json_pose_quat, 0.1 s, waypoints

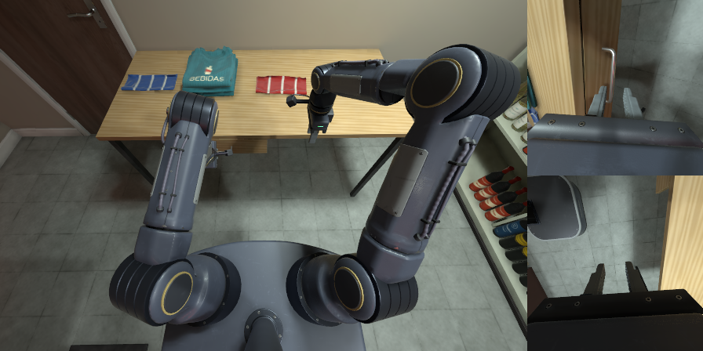R 531 -167 1012, 0 0 -100, 100 0 0, 33. L 613 221 784, 60 0 -80, -80 -1 -60, 27. Base. Head 0 60. Camera 41 0 1592, 49 0 -87, 0 -100 0
{"right": {"position": [0.531, -0.167, 1.012], "rotation": [0.000, -0.708, -0.706, 0.001], "gripper": 0.033}, "left": {"position": [0.613, 0.221, 0.784], "rotation": [0.221, -0.675, 0.667, -0.222], "gripper": 0.027}, "base": [0.000, 0.000, 0.000], "head": [-0.002, 1.052]}

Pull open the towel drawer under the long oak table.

{"right": {"position": [0.530, -0.168, 1.012]}, "left": {"position": [0.645, 0.230, 0.748], "rotation": [0.241, -0.667, 0.663, -0.240]}, "base": [-0.001, 0.000, 0.000], "head": [0.012, 1.052]}
